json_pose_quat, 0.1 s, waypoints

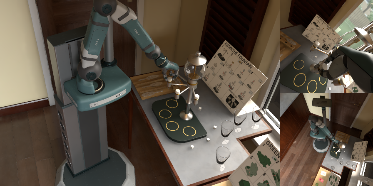R 186 410 297, 0 2 -100, 34 94 1, 10, tips 16 28 124, 16 63 125, 6 45 63. Base. Camera 1185 -515 1415, -60 43 -67, 56 83 4
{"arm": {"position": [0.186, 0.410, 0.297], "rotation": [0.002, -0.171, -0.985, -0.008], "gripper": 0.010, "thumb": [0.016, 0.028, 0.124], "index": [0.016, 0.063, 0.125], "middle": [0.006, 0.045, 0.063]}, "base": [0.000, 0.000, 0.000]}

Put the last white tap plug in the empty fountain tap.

{"arm": {"position": [0.186, 0.409, 0.298], "rotation": [0.002, -0.172, -0.985, -0.010], "gripper": 0.016, "thumb": [0.016, 0.024, 0.124], "index": [0.015, 0.067, 0.125]}}
